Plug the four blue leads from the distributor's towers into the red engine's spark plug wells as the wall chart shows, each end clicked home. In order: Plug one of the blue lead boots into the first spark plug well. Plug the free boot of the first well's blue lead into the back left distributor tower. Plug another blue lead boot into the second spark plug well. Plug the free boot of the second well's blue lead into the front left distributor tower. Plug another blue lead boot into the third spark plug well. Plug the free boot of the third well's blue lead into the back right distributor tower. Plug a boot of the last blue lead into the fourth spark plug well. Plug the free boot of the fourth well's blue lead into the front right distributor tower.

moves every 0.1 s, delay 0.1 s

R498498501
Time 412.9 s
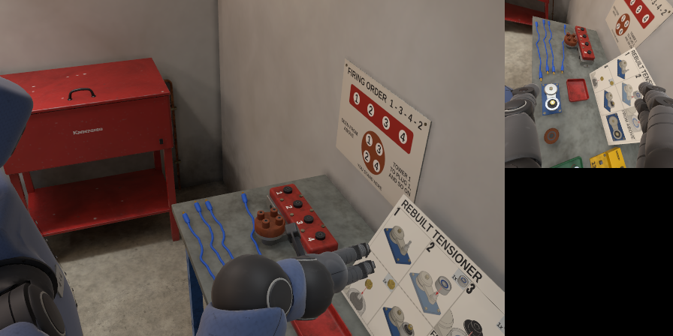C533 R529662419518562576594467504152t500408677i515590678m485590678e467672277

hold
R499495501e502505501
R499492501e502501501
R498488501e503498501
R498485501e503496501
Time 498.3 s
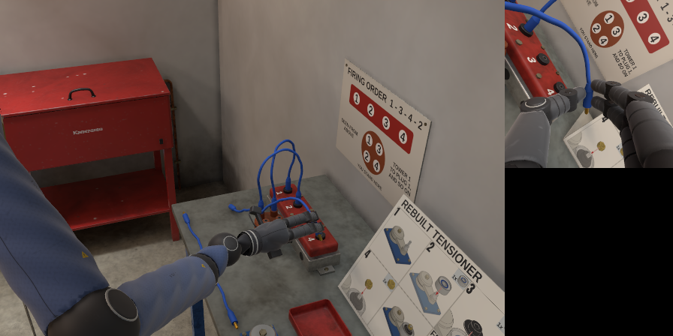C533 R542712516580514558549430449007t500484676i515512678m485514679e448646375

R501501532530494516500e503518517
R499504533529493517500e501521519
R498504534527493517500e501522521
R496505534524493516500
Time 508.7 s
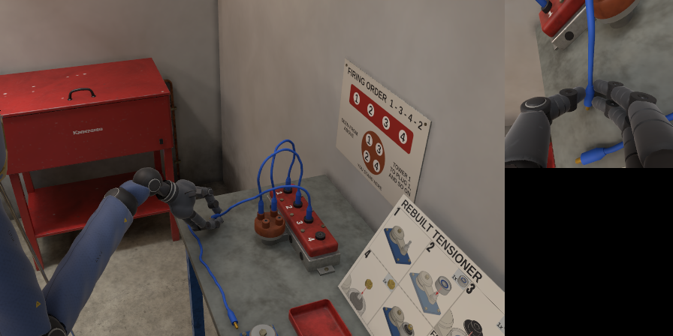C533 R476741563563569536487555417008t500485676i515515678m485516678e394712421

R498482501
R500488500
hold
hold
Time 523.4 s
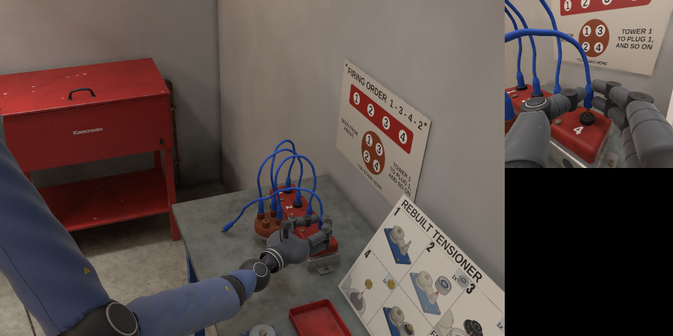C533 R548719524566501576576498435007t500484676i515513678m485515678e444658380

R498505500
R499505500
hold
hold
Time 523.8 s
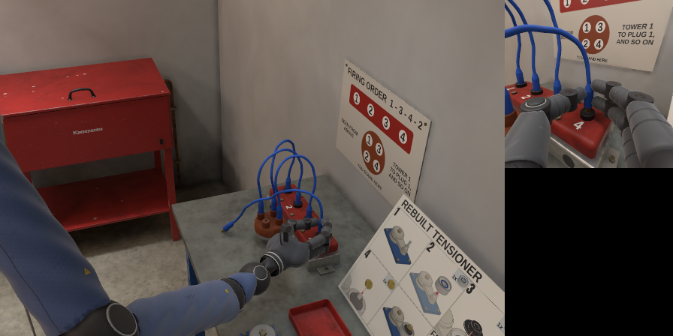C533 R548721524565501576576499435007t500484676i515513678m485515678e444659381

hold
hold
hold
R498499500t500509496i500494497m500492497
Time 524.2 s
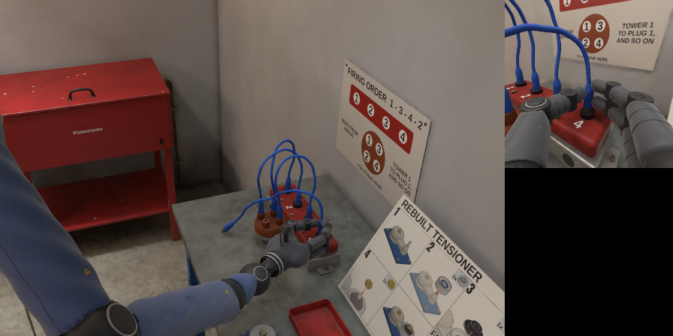C533 R548722524565501576576499435007t500484676i515513678m485515678e444659381

Rt500501499i500501499m500499499
Rt500495500i500506500m500503500
Ri500507501m500504500
Rt500495501i500506501
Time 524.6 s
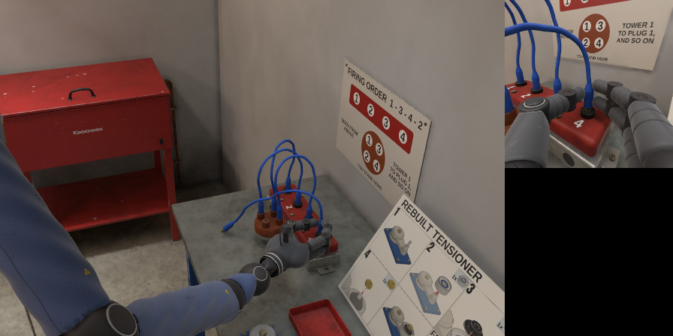C533 R547722524565501576576499435014t500480676i515517678m485518678e443659381

Ri500503500
R500497501496500503500t500499500
R501496502492500507500t500504500i500495500m500496500
R501495501492500508500t500506500m500495500
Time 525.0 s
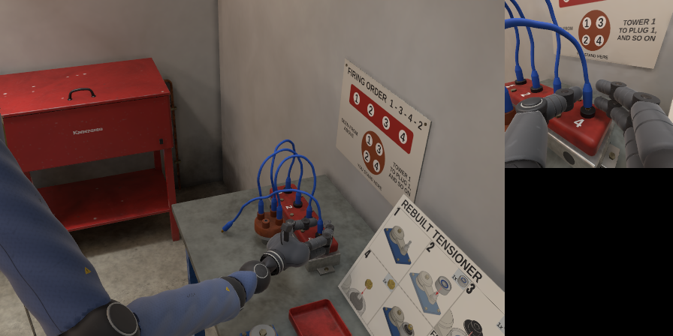C533 R548722524565508575575499434018t500479677i515519678m485519678e445656379

R500496501493500507500t500501500m500495500
Rt500498500i500495500m500495500
R500498501498500501500i500495500m500499500
Ri500495500
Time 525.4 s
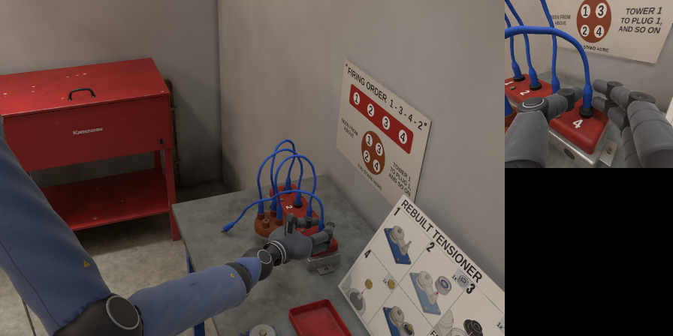C533 R549721524565517574575500434013t500478677i515513678m485515679e446652378

Ri500495500
Rt500505499i500498499m500496499
Rt500512496i500493497m500491497
Rt500519492i500488494m500486494
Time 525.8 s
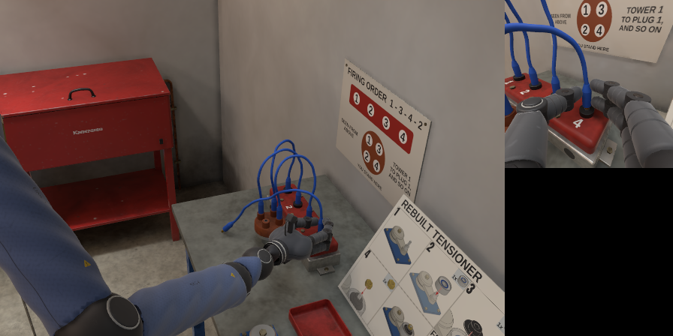C533 R548721525565517574575500434010t500480677i515511678m485514678e446651378

Rt500521491i500485493m500484493
hold
R499499499503500501500
R499501498505501501500e499504503
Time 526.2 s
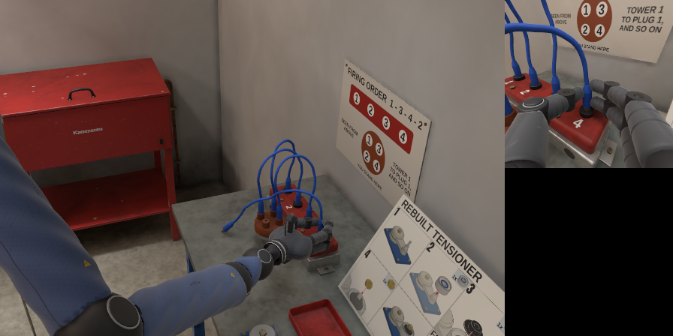C533 R549722524565516575575501434008t500481676i515510678m485513678e446652378

R498505499504501501500
R499508500
R499511501500500500500
R498512501
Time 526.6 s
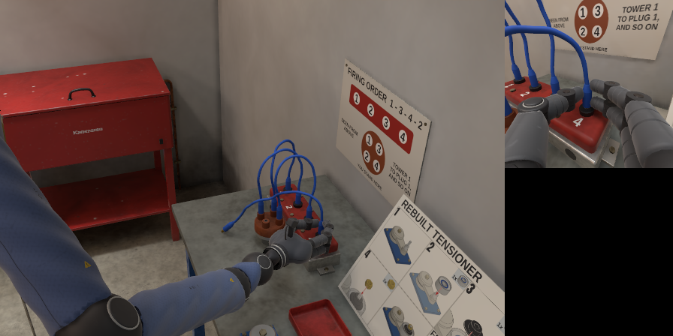C533 R549723524565513575575504434008t500481676i515510678m485513678e446654379

R498511500
hold
hold
hold
R499502500
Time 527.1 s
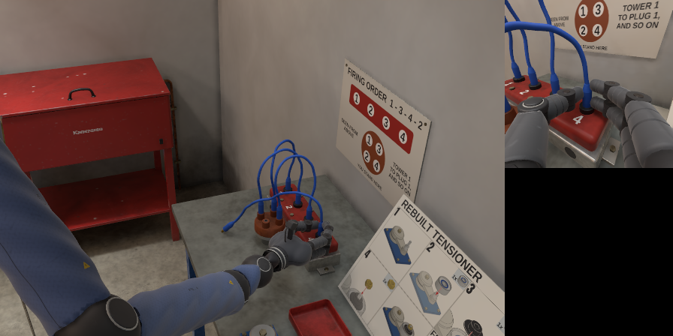C533 R549724524565513575575504434008t500481676i515510678m485513678e446655380

R499497500t500519492i500486494m500485494
R499497501t500514494i500491496m500490496
Rt500505498i500502499m500499499
R498497500t500499500i500509500m500506500
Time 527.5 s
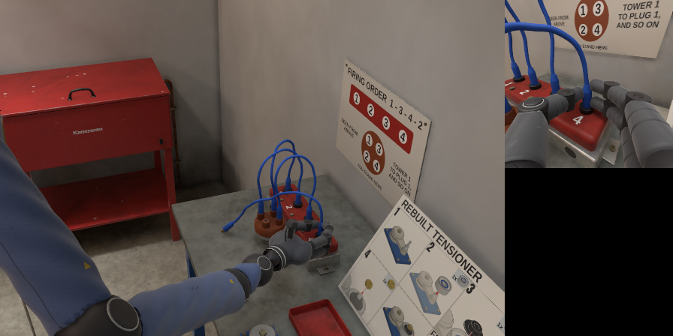C533 R549724524565514575575504434008t500481676i515510678m485513678e446654379

Rt500498500i500509500m500507500
Ri500508500m500506500
R498497499t500496500i500506500m500506500
R493496494t500495500i500505500
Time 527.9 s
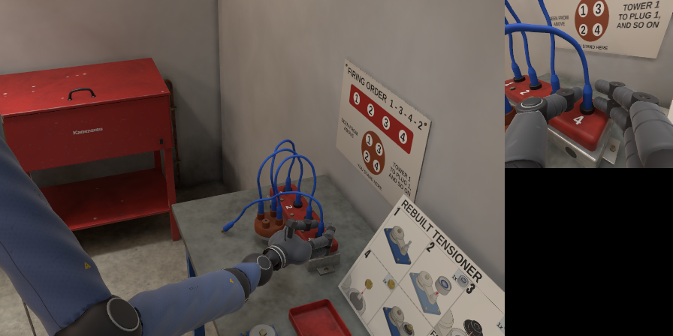C533 R549723524565514575575504434019t500478677i515519678m485520678e445653378

R487494487t500496500
R479490481500501500500t500499500
R473487480500503501500t500497500i500504500m500504500e490484478
R470484491499507502500
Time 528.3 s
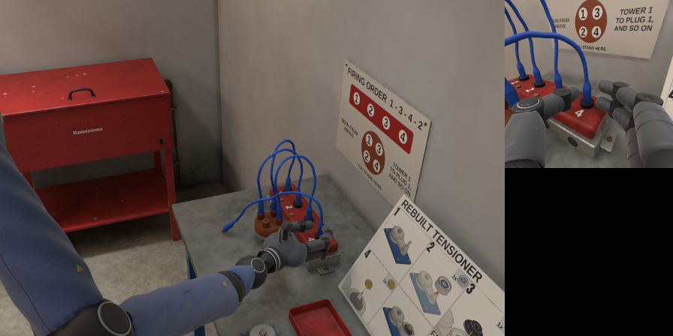C533 R544721519566514574574504433026t500474677i515523678m485523678e443650373

R469482506498512504500t500498500
R463480518498518507500
R458477524498522508500
R452479527499523510500e494541528
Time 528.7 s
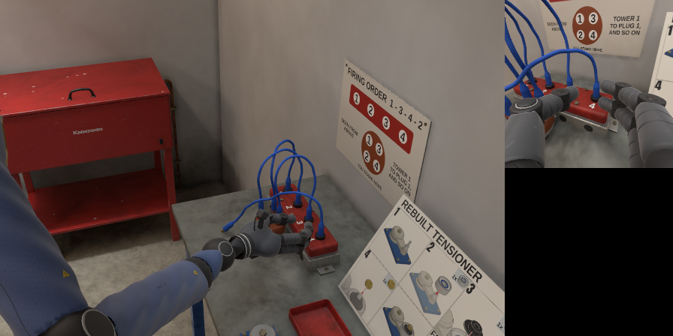C533 R528713520578522559558508419032t500472677i515527678m485527678e438654372

R452483527499522512500e498548542
R453493526500519514500e497550549
R454502526501516515500e492553553
R455512525502512517500e488547549
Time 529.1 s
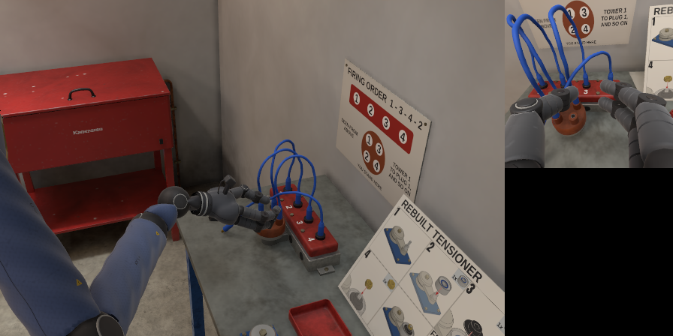C533 R511709529585536537534515407032t500472677i515527678m485527678e438668385

R455522524503509519500e487538539
R460525521504506518500e488524523
R466525518504503516500e487513506
R471523516504501514500
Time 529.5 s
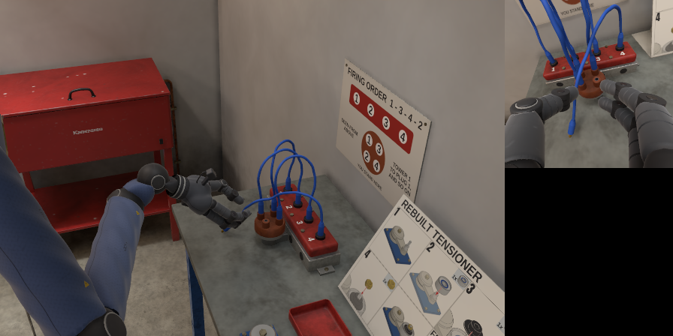C533 R492719539576558529515527405032t500472677i515527678m485527678e431685401

R472522515504500513500
R474519513503499512500
R478515511503499510500
R483511507503499507500e448526498
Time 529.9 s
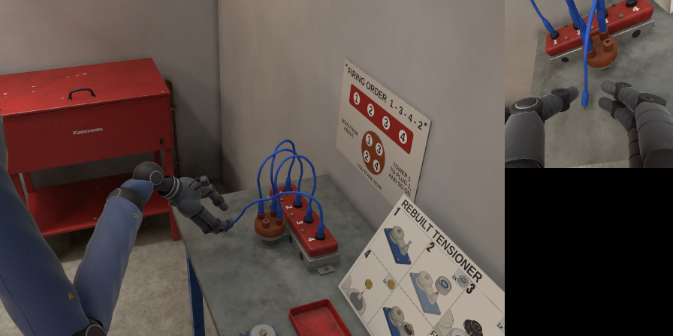C533 R481729545564570532509534406032t500472677i515527678m485527678e418693399

R489506504e461519500
Re478510499
hold
hold
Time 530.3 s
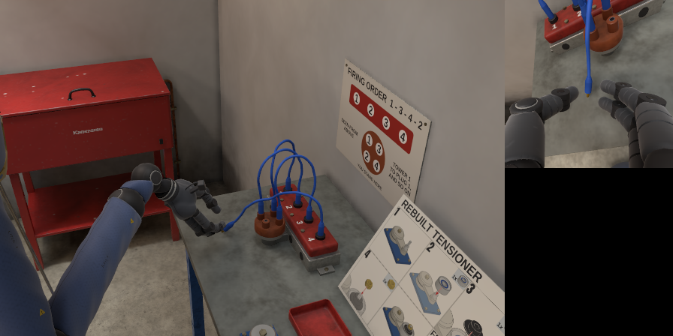C533 R478731546561572534508537407032t500472677i515527678m485527678e409697399

hold
R498499502500500500500
R500501503
R505507505e480513509
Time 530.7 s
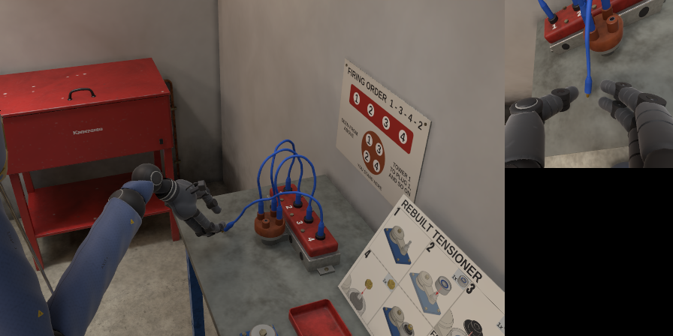C533 R478731546561572534508537407032t500472677i515527678m485527678e408698400

R510512508e469521516
R511516510e466523521
R512516509500500500500t500505500i500496500m500496500e470520522
R510513507e472517520
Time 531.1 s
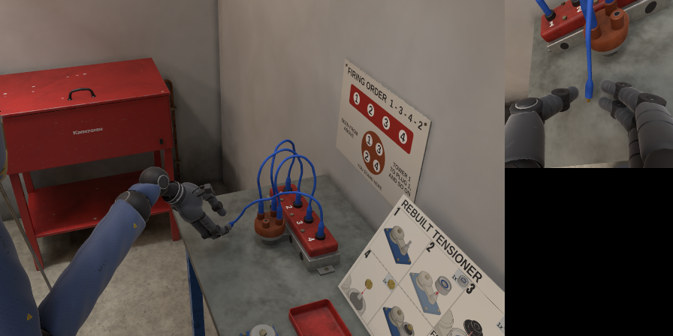C533 R483737549560572534508537407032t500472677i515527678m485527678e396707409

R508509505t500505500m500496500e477513517
Rt500505500i500496500m500496500e487507509
Rt500505500i500496500m500496500
Rt500505500m500496500
